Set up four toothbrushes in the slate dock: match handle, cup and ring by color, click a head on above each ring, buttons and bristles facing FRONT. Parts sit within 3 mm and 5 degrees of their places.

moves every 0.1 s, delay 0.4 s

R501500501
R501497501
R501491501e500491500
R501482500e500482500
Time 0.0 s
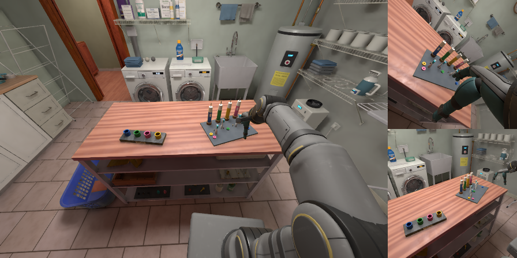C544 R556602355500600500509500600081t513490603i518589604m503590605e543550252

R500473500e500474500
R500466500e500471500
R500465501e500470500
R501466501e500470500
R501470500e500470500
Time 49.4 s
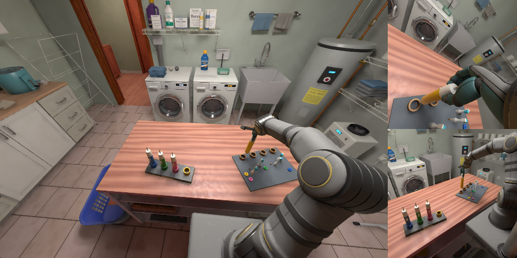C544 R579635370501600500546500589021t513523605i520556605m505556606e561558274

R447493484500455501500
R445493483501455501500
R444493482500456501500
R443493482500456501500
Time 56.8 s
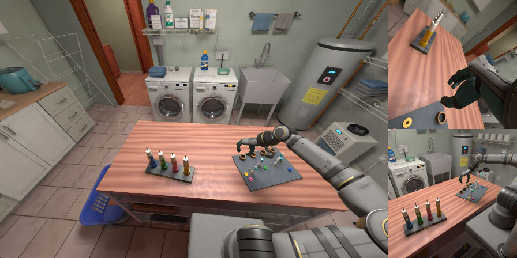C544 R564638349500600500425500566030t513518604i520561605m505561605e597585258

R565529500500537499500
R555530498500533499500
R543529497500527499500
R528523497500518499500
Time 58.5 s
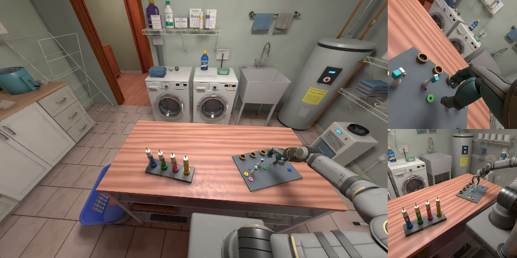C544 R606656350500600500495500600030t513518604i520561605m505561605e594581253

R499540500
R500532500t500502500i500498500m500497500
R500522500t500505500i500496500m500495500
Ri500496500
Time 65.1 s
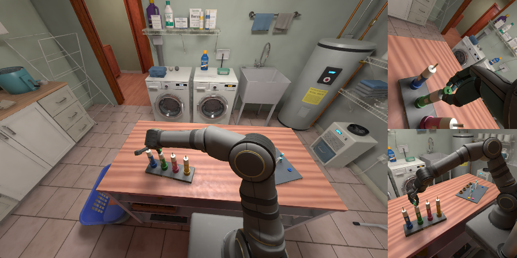C543 R457631352500600500474500597017t513524605i520553605m505552605e534560293

hold
Rt500503500i500499500
Rt500501500m500499500
Rt500499500i500501500m500501500
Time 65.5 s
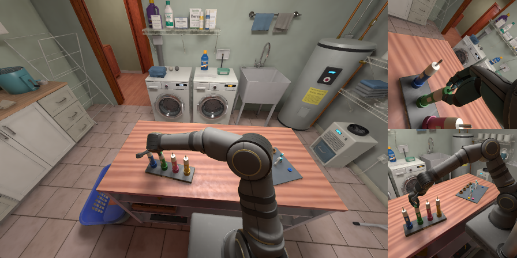C543 R457635352500600500474500597017t513524605i520553605m505552605e533560294

Rt500499500m500502500
Rt500498500i500502500m500502500
Rt500497500i500503500m500503500
Rt500496500i500504500m500504500
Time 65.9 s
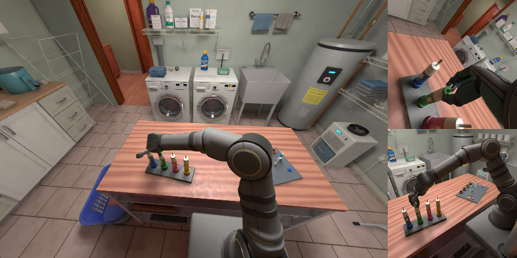C543 R457635352500600500474500597018t513523605i520553606m505552606e533560294

Rt500498500m500504500
hold
hold
R502498500i500501500m500502500
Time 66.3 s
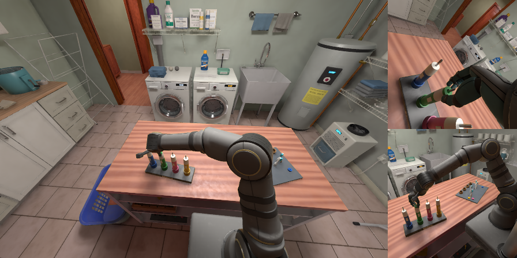C543 R457635352500600500474500597023t513520605i520556605m505555606e533560294

R504493502t500499500i500502500
R508488505
R521487514
R536490522
R553495529500501500500
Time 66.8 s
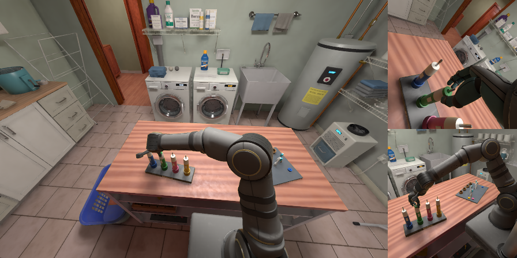C543 R457635352500600500474500597028t512519605i520559605m505559606e533560294

R565500532
R574503530500502500500e532492488
R578506527500503500500e533493487
R581506522500503500500
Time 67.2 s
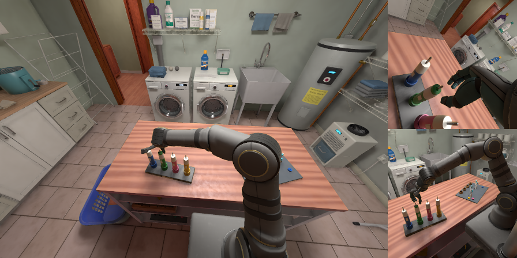C543 R464631356500600500474500597030t512518605i520560606m505560606e536559293

R582506516500504500500
R583506510500504500500
R584506505500504500500
R584506500500504500500
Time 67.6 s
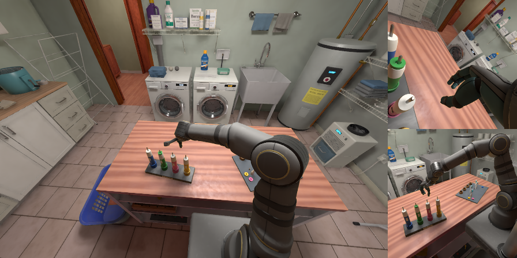C543 R485632365500600500476500597030t512518605i520560606m505560606e545556289

R585505497500505500500e528497475
R585505493500505500500e531499475
R584505491500505500500e534503475
R584505489500505500500e537506475
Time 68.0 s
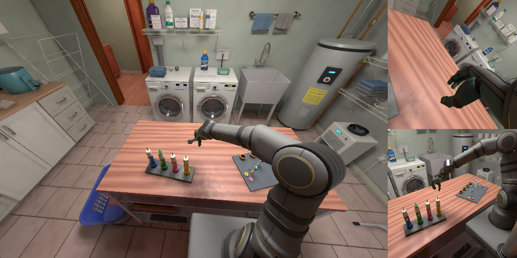C544 R507638366500600500479500598030t512518605i520560606m505560606e550557281

R584505488500505500500
R584506487
R584506486500504499500
R583507486500504499500
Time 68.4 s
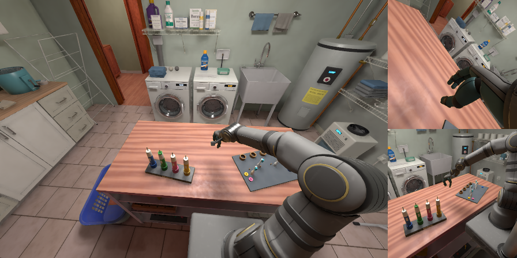C544 R533639364499600500484500599030t512518605i520560606m505560606e559557273

R583507486
R583508487499503500500
R583509487499503500500e540533477
R582510487
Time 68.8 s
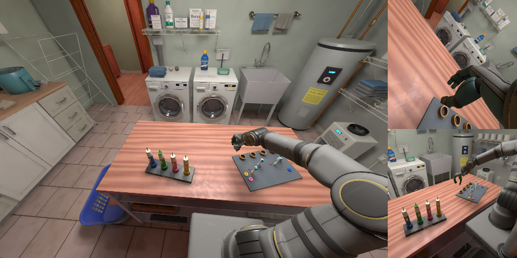C544 R558641360500600500488500599030t512518605i520560606m505560606e572560265

R582510487500502500500
R582511488500502500500
R582512488
R582514488
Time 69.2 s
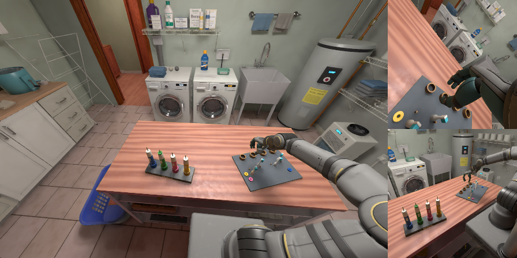C544 R583643356500600500491500600030t512518605i520560606m505560606e584568258

R581515488500501499500
R579516489e521542505
R574518490
R561520492500501500500
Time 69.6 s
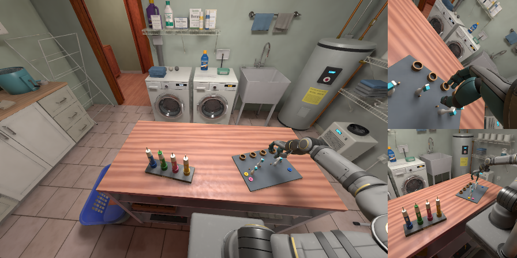C544 R608647352499600500493500600030t512518605i520560606m505560606e594580253

R547520494
R528514496
R515508498
hold
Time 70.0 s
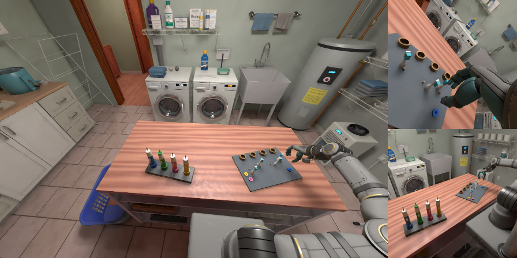C544 R632652349500600500494500600030t512518605i520560606m505560606e600592254

hold
hold
hold
hold
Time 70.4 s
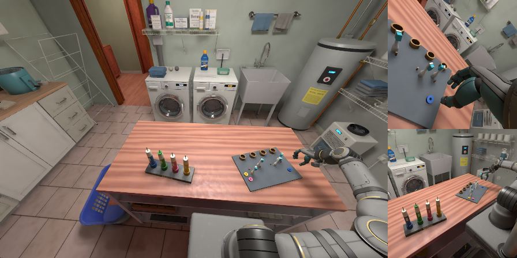C544 R641656347499600500494500600030t512518605i520560606m505560606e603600257

hold
R498499501
hold
R498500501
R499500500
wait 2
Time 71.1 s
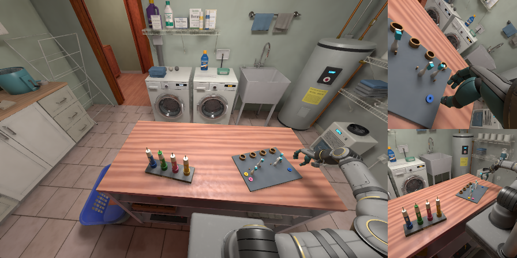C544 R641656348500600500494500600030t512518605i520560606m505560606e603600257

hold
R499507501
R499516501
R499528501
R500537501
R500543500500500499500
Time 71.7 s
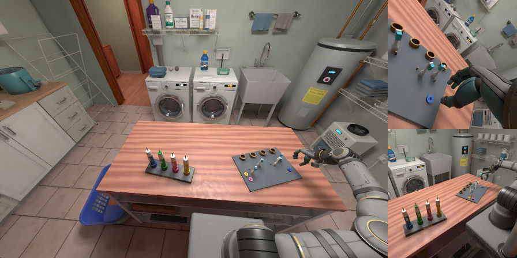C544 R641656347500600500495500600030t512518605i520560606m505560606e603599257

R500545500
R500540500
R499532500t500505500i500497500m500496500
R500522501t500507500i500494500m500494500
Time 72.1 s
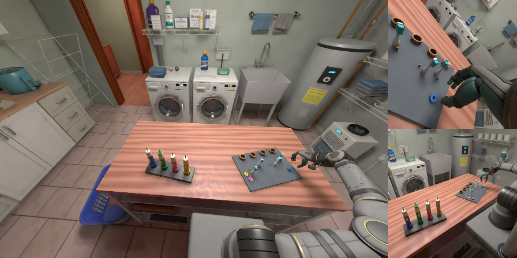C544 R641663348500600500494500600030t512518605i520560606m505560606e603602257

Rt500507500m500494500e501509501
Rt500507500i500494500m500494500
Rt500502500i500494500m500499500
Ri500496500
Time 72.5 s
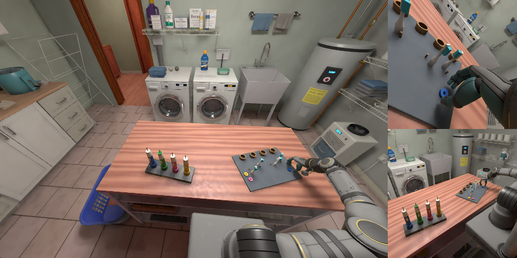C544 R641676348500600500495500600028t512519605i520560606m505559606e604608258

Rt500507498i500498499m500497498
R499502500
Rm500497499
hold
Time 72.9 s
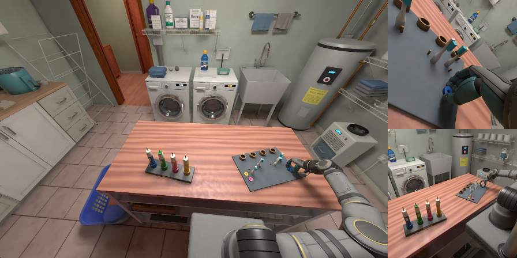C544 R641678348500600500495500600017t513524606i520553606m505554606e605610259

hold
R499487500
R497472500
R490452500
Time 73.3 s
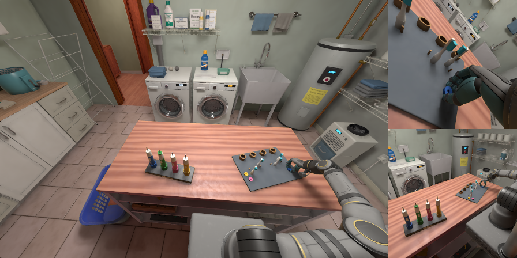C544 R641678348500600500495500600017t512525605i520553606m505554605e605610259

R481440500
R466438500e489456483
R451442500e485453481
R437453500e481453480
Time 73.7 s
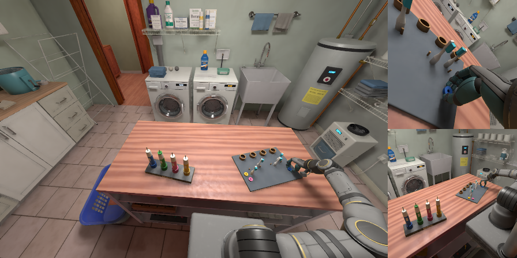C544 R641676347501600500495500600016t512525605i520553606m505554606e604608258

R428463501e478453484
R422473502t502506498e475454489
R419479504e472455495
R418484505e470457501
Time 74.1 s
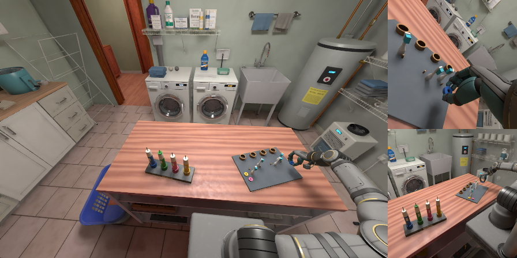C544 R633658348501600500495500600016t512525605i520553606m505554606e601595253

R418486507e467459506
R418488508e464461511
R418488509t499505499i499497499e461463515
R418488510e458465517
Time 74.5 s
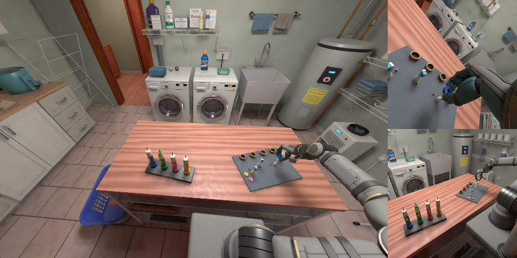C544 R611647348501600501495500600016t513525605i520554606m505554606e594581249

R418488511e456467519
R418487512e454471520
R418487512
R418487512
